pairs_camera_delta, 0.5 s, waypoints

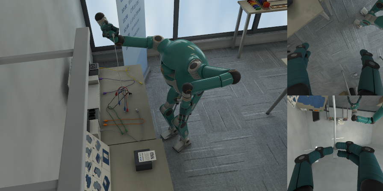R -202 -399 1746, 49 71 -51, 87 -37 32, 6, tips 0 -13 129, 12 9 130, -12 11 131. L 283 127 1762, 4 73 68, 42 -63 65, 126, tips 0 75 145, 12 -74 147, -12 -74 147. Base. Camera 2312, -5 -73 -69

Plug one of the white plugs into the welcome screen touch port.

R: position x=-2 y=-21 z=-22 rotation rx=+0.1 ry=+0.1 rz=+0.1 grip=-6 thumb thumb_x=+0 thumb_y=+11 thumb_z=-7 index index_x=+0 index_y=-8 index_z=-4 middle middle_x=+0 middle_y=-11 middle_z=-6 | L: position x=+1 y=+1 z=+0 | base forward=+0 left=+0 turn_left=+0.0
